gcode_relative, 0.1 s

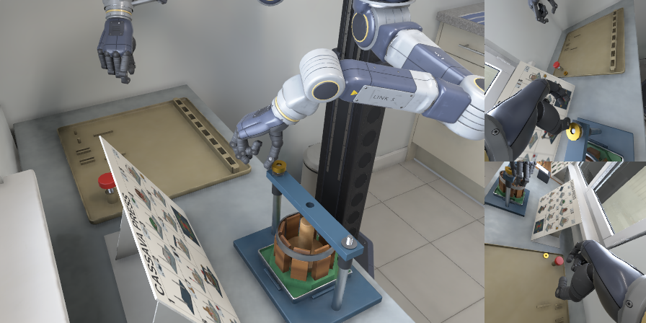R 576 -100 273, 0 0 -100, 52 85 0, 20, tips 16 23 106, 17 71 108, 6 43 74, -10 41 66, -21 39 60. L 449 270 213, 0 1 -100, -57 82 1, 32, tips 5 -25 123, 24 -72 125, 6 -72 125, -10 -40 66, -22 -39 59. Base. Camera 859 856 725, -43 -68 -59, -84 54 -1

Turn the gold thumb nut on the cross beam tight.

T1 G91 G1 X-0.5 Y-0.6 Z0.2 A0.0 B0.0 C0.0 S20.0
T2 G91 G1 X-6.2 Y7.1 Z0.3 A0.0 B-0.1 C2.8 S32.2
M100 (base) 0.1 -0.3 0.0
